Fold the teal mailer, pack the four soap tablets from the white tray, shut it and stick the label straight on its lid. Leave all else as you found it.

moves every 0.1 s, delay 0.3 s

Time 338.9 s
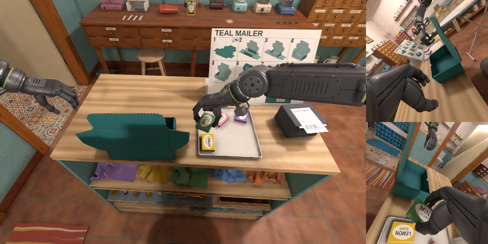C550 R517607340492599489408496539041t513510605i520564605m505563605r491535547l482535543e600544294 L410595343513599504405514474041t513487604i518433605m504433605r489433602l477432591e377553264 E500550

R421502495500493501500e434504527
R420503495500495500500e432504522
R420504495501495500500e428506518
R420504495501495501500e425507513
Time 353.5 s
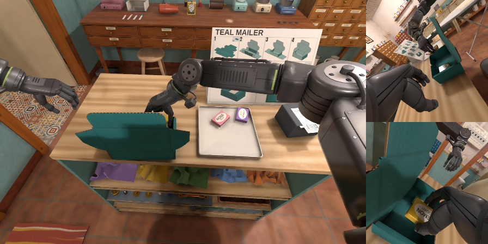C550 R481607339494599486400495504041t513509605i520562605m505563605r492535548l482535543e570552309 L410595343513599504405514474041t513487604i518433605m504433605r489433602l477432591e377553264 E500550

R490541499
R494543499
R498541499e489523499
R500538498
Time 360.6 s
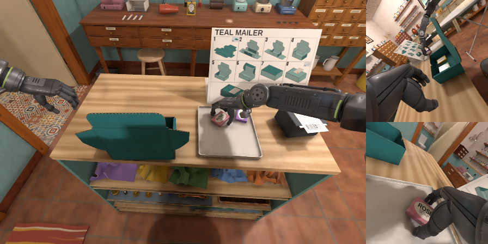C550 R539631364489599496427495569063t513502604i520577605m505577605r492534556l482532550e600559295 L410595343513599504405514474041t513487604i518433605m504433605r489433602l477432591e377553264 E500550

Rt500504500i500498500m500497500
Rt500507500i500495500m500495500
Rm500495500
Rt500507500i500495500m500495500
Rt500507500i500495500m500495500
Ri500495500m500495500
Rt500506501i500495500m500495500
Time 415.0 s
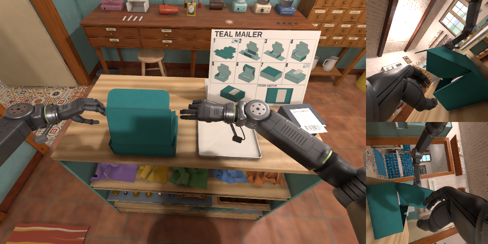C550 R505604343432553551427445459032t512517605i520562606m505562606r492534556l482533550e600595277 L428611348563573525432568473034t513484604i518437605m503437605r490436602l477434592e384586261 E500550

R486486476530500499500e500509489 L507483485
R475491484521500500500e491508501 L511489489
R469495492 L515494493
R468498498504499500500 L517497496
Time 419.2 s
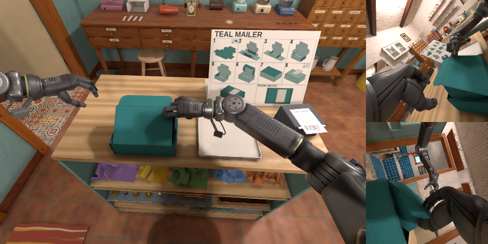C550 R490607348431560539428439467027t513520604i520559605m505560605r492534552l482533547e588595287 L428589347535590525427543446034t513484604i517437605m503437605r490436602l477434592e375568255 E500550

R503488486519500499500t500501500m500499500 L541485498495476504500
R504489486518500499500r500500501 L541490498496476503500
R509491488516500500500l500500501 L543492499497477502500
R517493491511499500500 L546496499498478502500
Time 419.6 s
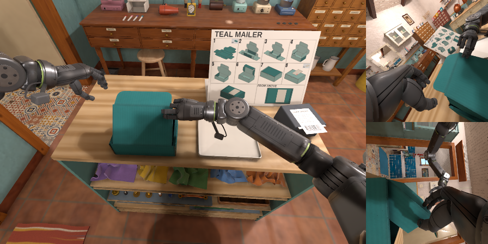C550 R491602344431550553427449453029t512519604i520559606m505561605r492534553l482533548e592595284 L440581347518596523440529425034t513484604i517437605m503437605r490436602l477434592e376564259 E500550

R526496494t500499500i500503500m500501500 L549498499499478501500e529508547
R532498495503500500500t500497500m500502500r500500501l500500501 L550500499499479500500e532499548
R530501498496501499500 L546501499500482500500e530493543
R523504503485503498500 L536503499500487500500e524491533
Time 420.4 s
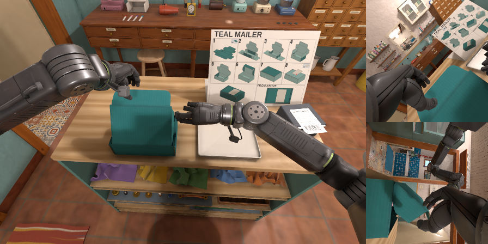C550 R502600341433545558426455450032t512517604i520562606m505562605r492534555l482533550e600595276 L465580346506597523476524406034t513484604i517437605m503437605r490436602l477434592e390567283 E500550

R509511513463508495500 L518507498500496500500e511484514
R509511513463508495500 L518507498500496500500e511481514
R509512513463507495500 L518506498500496500500e511479514
R509512513464507494500 L517506499500496500500e513480514
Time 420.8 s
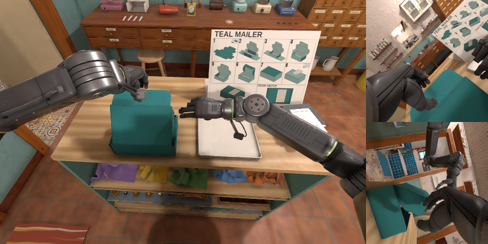C550 R505604344438564545422446470033t512517604i520562606m505562605r492534555l482533550e601589280 L471582346505597524480524405034t513484604i517437605m503437605r490436602l477434592e394564288 E500550

R508510512470506495500 L515505499e512483512
R505506508480504497500 Le509487508
hold
R501500500496501499500
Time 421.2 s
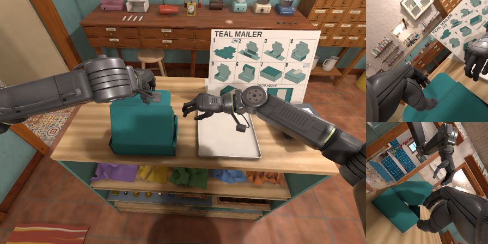C550 R507608347444580520418443498033t512517604i520562606m505562605r492534555l482533550e600583286 L476584346504597524484524404034t513484604i517437605m503437605r490436602l477434592e398558293 E500550

hold
hold
hold
hold
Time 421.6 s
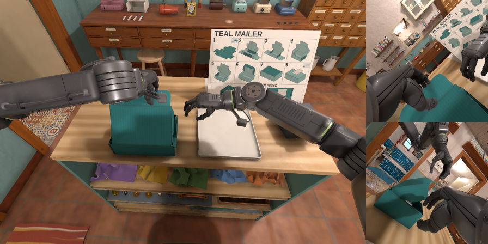C550 R509610349447584507416446511033t512517604i520562606m505562605r492534555l482533550e599581288 L478585346503597524486524404034t513484604i517437605m503437605r490436602l477434592e400555294 E500550

hold
hold
R499500498 L499499499
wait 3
R484509499t500503500i500497500m500497500 L500500499497499500500t500503500i500497500m500497500r500497500l500498500
R470517499t500505500i500495500m500495500e478508512 L500500500495498501500t500509500i500492500m500491500r500492500l500492500e504491503
R465524499t500505500i500495500 L500504500495498501500t500512500i500489500m500488500r500488500l500489499
R471524499t501506499i500497499 L499508500r500491500e502490502
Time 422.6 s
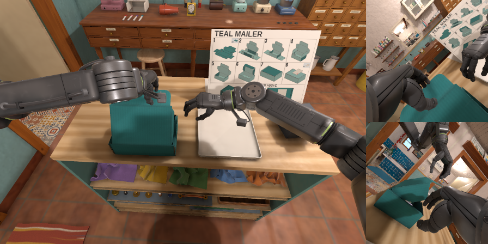C550 R509610349447585508416447511033t512517604i520562606m505562605r492534555l482533550e599581288 L478585346503597524486524404034t513484604i517437605m503437605r490436602l477434592e399555294 E500550

R482522499500500499500t502520494i499490497m499491497r500500498l500500498 L500512498e501492501
R491518498t500503500i500498500m500498500r500499500l501500500 L500511498499500500500e500493500
R497513498t501511497i499494499m500494498r500500499l501500499 L500509498e500494500
R499508498500500500500t499490503i501505502m501505502r500500501l500500501 L500508500498500500500e502495501
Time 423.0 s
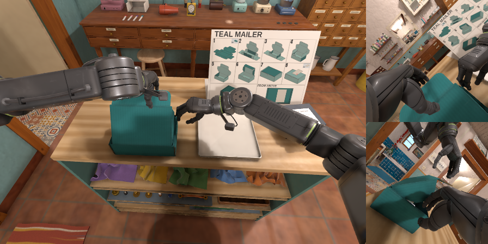C550 R500616349447585507416447511022t513522604i520556605m505557605r492534555l482533550e593584291 L478586346502598520487520403056t512495604i517426606m503426605r489425602l477424591e400553295 E500550

Ri501504501m500504501e496504500 L500514509493500501500e506491505
Ri501504501 L500521517487500502500e513487509
Rm500502501 L500527521481500502500e518485512
L500529519479500502500
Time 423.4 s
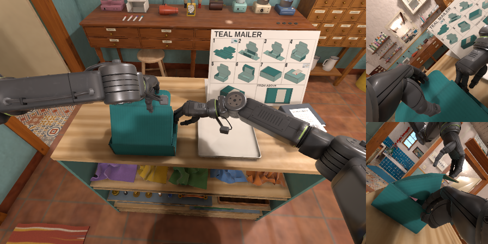C550 R498620349447584507416446511008t513532602i519554605m505552604r492534554l482533549e590586292 L478589346502598519487519403059t513497604i517425605m503425605r489424602l477423591e400551295 E500550

L500528513481500502500
Rm500502503 L499526506484500502500
Rm500503503 L499524498
Ri500499500m500503504 L498521493494500500500m500501501
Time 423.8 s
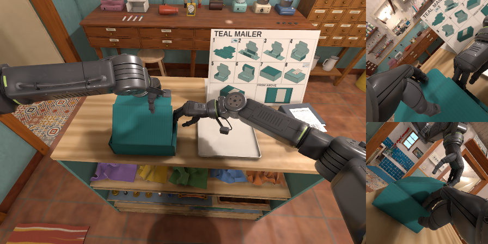C550 R498620349446584507417446511021t512523605i520558606m505555603r492534555l482533550e590586292 L478595351500600506487506401059t513497604i517425605m503424605r489424602l477423591e404547298 E500550

L499515492i501500500
Rm500504504 L498509494
Ri500499500 Lm500504500
Rm500505504 Li500501500m500506500
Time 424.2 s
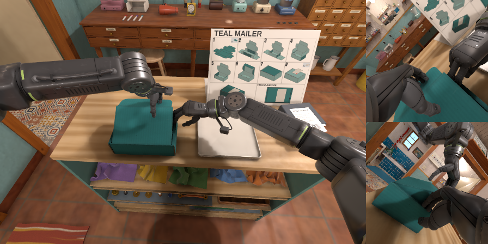C550 R498619349446584508417446511021t512522605i520558606m505555604r492534555l482533550e590586292 L478603352498599489487489401061t513497604i517424605m503422605r489424602l477423591e407548300 E500550

Ri500499500 Lm500507500
Rm500506504 L499501499i500502500m500507500
Lm500507499
Ri499498500 L499500500500500500500m501507499
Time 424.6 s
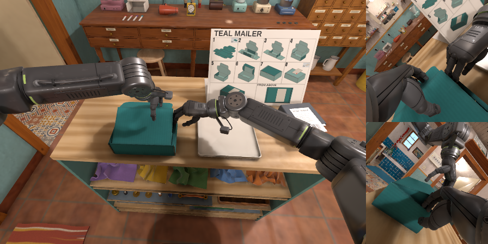C550 R498619349446584508417446511021t512522605i520557606m505555604r492534555l482533550e590586292 L478605351498599489487488402062t512497604i518423605m503421606r489424602l477423591e407550300 E500550

Ri499498499m500507504 L499499503505500500500m501507499
L499496507510500499500m501506500
L499495511515500498500
Rm500508504 L499493513515500498500
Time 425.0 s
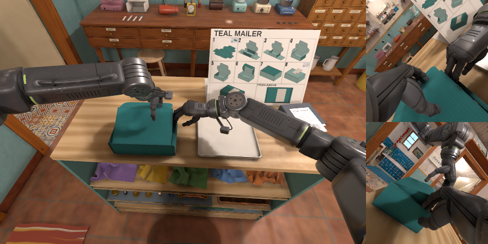C550 R498619349446584508417446511021t512522605i520557606m505555605r492534555l482533550e590586292 L478605351498599489487488402060t512497604i518424605m503424605r489424602l477423591e407550300 E500550

L499493514508500499500i500499500m500499501
Ri501499500 L499492514499500500500m500498501e505493503
L499491514491500501500m499497500e512488507
Rm500505502 L500491513488500501500m499497500
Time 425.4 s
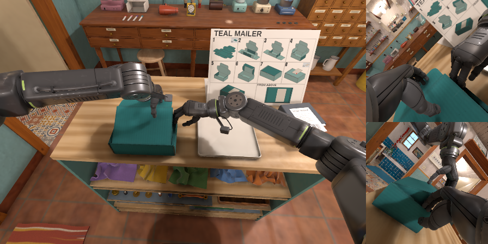C550 R498619349446584508417446511021t512522605i519557605m505557606r492534555l482533550e590586292 L478604354499600502487502401057t512497604i518425605m504430605r489424602l477423591e406550300 E500550

L500493509490500501500m499497500
Rm500504502 Lm500497500
Ri499496499m500503501
Lm500498500
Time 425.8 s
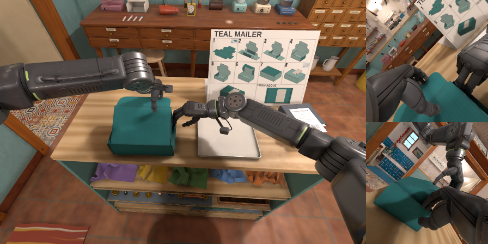C550 R498620349446584508417446511023t512522605i520558605m505558606r492534555l482533550e590586292 L478602358499600495487495401059t512497604i518424605m503427605r489424602l477423591e408549301 E500550

Ri499495499m500502501
hold
hold
Rm500501501 Lm500501500
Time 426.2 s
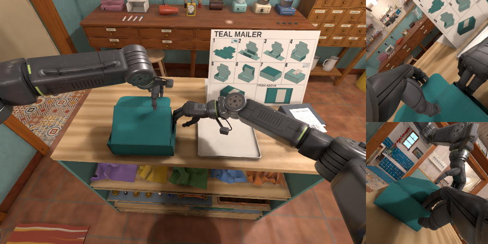C550 R498620349446584507417446511023t512522605i520558605m505558606r492534555l482533550e590586292 L479601359498600491487491401060t512497604i518424605m503424605r489424602l477423591e410547302 E500550

Ri499494500 L499500500
L498501500
Ri499494499m500501500
Rm500500499
hold
Ri500494499m500499500 L499500500
Ri500493499m500499500 Li499500500
hold
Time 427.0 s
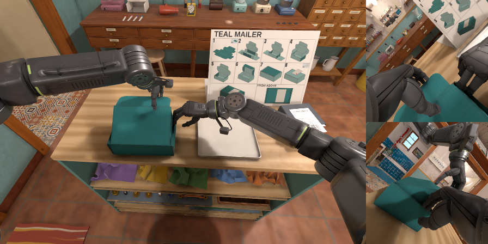C550 R498620349446584507417446511023t512522605i520557606m505558606r492534555l482533550e590586292 L478601359498600491487491401060t512497604i518424605m503424605r489424602l477423591e410548302 E500550

R498503499i500493498 Lm501500500
R497498499i499493498
R496496499
R494496499 Li501500500
R494499500 Lm499500500
R495505499
R497508499i500500501
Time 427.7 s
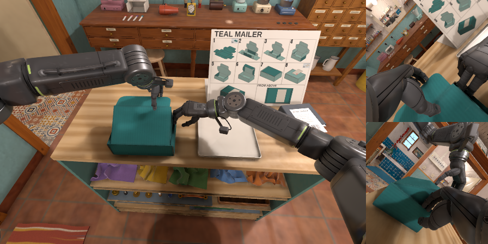C550 R498619349447584507416446511020t512522605i520555605m505555605r492534555l482533550e590586292 L478601359498600491487491401060t512497604i517424605m504425605r489424602l477423591e410548301 E500550

Ri500502501
R499508499500499499500 L500501500498500500500
Ri501502501m501501500 L499503501493500501500
Ri501502501 L499505502488500501500
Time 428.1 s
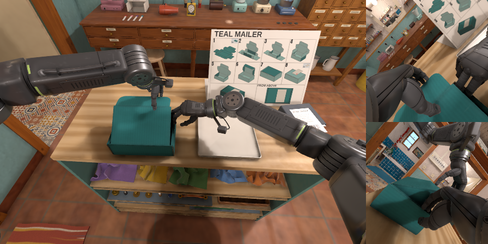C550 R496619349447584507416446511019t512522605i519552604m505556605r492534555l482533550e589586292 L478601359498600491487491401060t512497604i518424605m503425605r489424602l477423591e410547302 E500550

Ri501502501 L499506503485500502500m501500500
Ri500502501m500499500 L499507502484499502500i499500500e516494507
Ri500502501 L499507500485499502500i499501500e517489507
Ri500502501m499499500 L498507499485500502500e518487507
